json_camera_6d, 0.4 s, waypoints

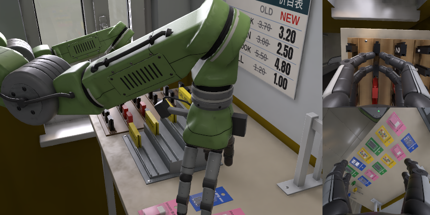R 77 124 577, 2 89 46, 39 -43 81, 126, tips 18 -74 147, 18 74 147, -18 74 147, -18 -74 147. L -150 -37 1246, -8 73 68, 94 -18 30, 8, tips 18 13 144, 18 -10 143, -18 -13 144, -18 13 144. Base. Camera 1429, -2 -89 -46
{"right": {"position": [0.077, 0.124, 0.577], "rotation": [-0.922, -0.161, 0.353, 0.388, -0.433, 0.814], "gripper": 0.126, "thumb": [0.018, -0.074, 0.147], "index": [0.018, 0.074, 0.147], "middle": [-0.018, 0.074, 0.147], "ring": [-0.018, -0.074, 0.147]}, "left": {"position": [-0.150, -0.037, 1.246], "rotation": [-0.341, -0.665, 0.664, 0.936, -0.177, 0.304], "gripper": 0.008, "thumb": [0.018, 0.013, 0.144], "index": [0.018, -0.010, 0.143], "middle": [-0.018, -0.013, 0.144], "ring": [-0.018, 0.013, 0.144]}, "base": [0.000, 0.000, 0.000]}

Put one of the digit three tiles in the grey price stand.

{"right": {"position": [0.077, 0.124, 0.577], "rotation": [-0.922, -0.161, 0.353, 0.388, -0.433, 0.814], "gripper": 0.126, "thumb": [0.018, -0.074, 0.147], "index": [0.018, 0.074, 0.147], "middle": [-0.018, 0.074, 0.147], "ring": [-0.018, -0.074, 0.147]}, "left": {"position": [-0.151, -0.037, 1.246], "rotation": [-0.342, -0.665, 0.664, 0.936, -0.179, 0.303], "gripper": 0.027, "thumb": [0.018, 0.022, 0.147], "index": [0.018, -0.021, 0.147], "middle": [-0.018, -0.021, 0.147], "ring": [-0.018, 0.021, 0.147]}, "base": [0.000, 0.000, 0.000]}
